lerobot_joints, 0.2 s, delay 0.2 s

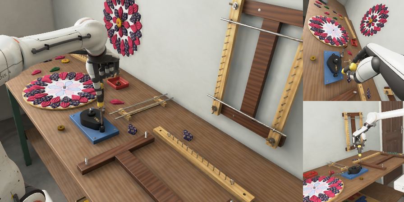R joints -25 -15 109 0 58 -48, 475 262 1025, 8 -3 -100, 64 77 2, 12, tips 26 42 176, 26 88 178, 9 64 89, -14 61 79, -31 59 73. Torso joints 335. Base. Camera 7 -564 1524, 57 65 -50, 77 -64 5
{"j1.pos": -25.2, "j2.pos": -14.6, "j3.pos": 109.1, "j4.pos": 0.1, "j5.pos": 57.9, "j6.pos": -48.4, "grip.pos": 9, "thumb_x.pos": 26.2, "thumb_y.pos": 42.3, "thumb_z.pos": 176.4, "index_x.pos": 26.4, "index_y.pos": 88.3, "index_z.pos": 178.3, "middle_x.pos": 9.0, "middle_y.pos": 63.7, "middle_z.pos": 89.4, "ring_x.pos": -14.4, "ring_y.pos": 61.1, "ring_z.pos": 79.2, "little_x.pos": -31.1, "little_y.pos": 59.1, "little_z.pos": 72.6, "t1.pos": 335.4, "forward.pos": 0.0, "left.pos": 0.0, "turn_left.pos": 0.0}

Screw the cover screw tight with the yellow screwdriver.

{"j1.pos": -35.1, "j2.pos": -15.9, "j3.pos": 110.5, "j4.pos": -28.9, "j5.pos": 57.4, "j6.pos": -1.8, "grip.pos": 0, "thumb_x.pos": 29.8, "thumb_y.pos": 79.2, "thumb_z.pos": 162.5, "index_x.pos": 28.1, "index_y.pos": 53.3, "index_z.pos": 163.9, "middle_x.pos": 8.9, "middle_y.pos": 63.0, "middle_z.pos": 89.9, "ring_x.pos": -14.9, "ring_y.pos": 60.8, "ring_z.pos": 79.1, "little_x.pos": -30.3, "little_y.pos": 58.8, "little_z.pos": 73.3, "t1.pos": 335.2, "forward.pos": 0.0, "left.pos": 0.0, "turn_left.pos": 0.0}
